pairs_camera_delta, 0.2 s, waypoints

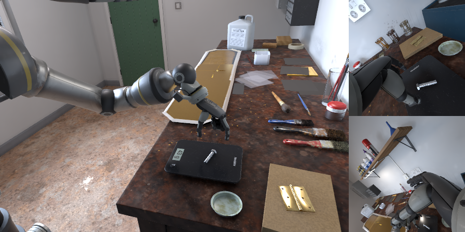R -93 -191 301, 23 -33 91, 97 4 -23, 81, tips 13 -10 103, 18 89 104, 3 90 105, -11 90 102, -24 88 86. L 118 60 700, 1 95 31, -94 -10 34, 48, tips 13 2 104, 13 -80 104, 6 -37 61, -8 -34 53, -18 -32 48. Camera 481, -8 -87 -48

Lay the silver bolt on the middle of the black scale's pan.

R: position x=+0 y=+0 z=+0 rotation rx=+0.0 ry=+0.1 rz=-0.1 | L: position x=+0 y=-18 z=+1 rotation rx=-6.0 ry=-5.7 rz=-1.2 grip=+1 thumb thumb_x=+0 thumb_y=+0 thumb_z=+0 index index_x=+0 index_y=+0 index_z=+0 middle middle_x=+0 middle_y=+0 middle_z=+1 ring ring_x=+0 ring_y=+0 ring_z=+2 little little_x=+0 little_y=+0 little_z=+1
